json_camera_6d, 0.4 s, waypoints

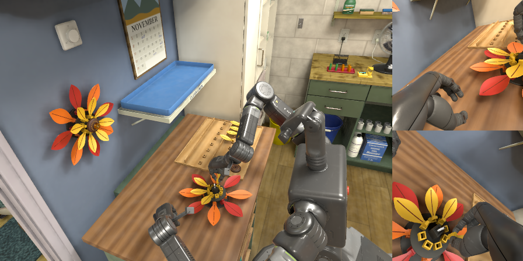R 97 216 1122, 9 79 61, -85 -26 46, 0, tips 16 37 124, 17 56 125, 7 45 63, -10 43 56, -22 42 50. L -83 354 1002, 29 57 77, 46 62 -64, 26, tips 15 -26 124, 24 -68 126, 6 -67 125, -10 -40 66, -21 -39 60. Base. Camera 920, -6 -82 -57
{"right": {"position": [0.097, 0.216, 1.122], "rotation": [-0.517, 0.562, -0.646, -0.851, -0.258, 0.457], "gripper": 0.000, "thumb": [0.016, 0.037, 0.124], "index": [0.017, 0.056, 0.125], "middle": [0.007, 0.045, 0.063], "ring": [-0.010, 0.043, 0.056], "little": [-0.022, 0.042, 0.050]}, "left": {"position": [-0.083, 0.354, 1.002], "rotation": [0.838, -0.539, 0.085, 0.461, 0.617, -0.638], "gripper": 0.026, "thumb": [0.015, -0.026, 0.124], "index": [0.024, -0.068, 0.126], "middle": [0.006, -0.067, 0.125], "ring": [-0.010, -0.040, 0.066], "little": [-0.021, -0.039, 0.060]}, "base": [0.000, 0.000, 0.000]}

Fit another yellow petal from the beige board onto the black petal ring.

{"right": {"position": [0.096, 0.218, 1.123], "rotation": [-0.519, 0.561, -0.645, -0.850, -0.258, 0.459], "gripper": 0.000, "thumb": [0.018, 0.048, 0.120], "index": [0.018, 0.045, 0.121], "middle": [0.007, 0.045, 0.063], "ring": [-0.010, 0.043, 0.056], "little": [-0.022, 0.042, 0.050]}, "left": {"position": [-0.083, 0.354, 1.003], "rotation": [0.838, -0.539, 0.085, 0.461, 0.616, -0.638], "gripper": 0.026, "thumb": [0.015, -0.026, 0.124], "index": [0.024, -0.068, 0.126], "middle": [0.006, -0.068, 0.125], "ring": [-0.010, -0.040, 0.067], "little": [-0.021, -0.039, 0.060]}, "base": [0.000, 0.000, 0.000]}
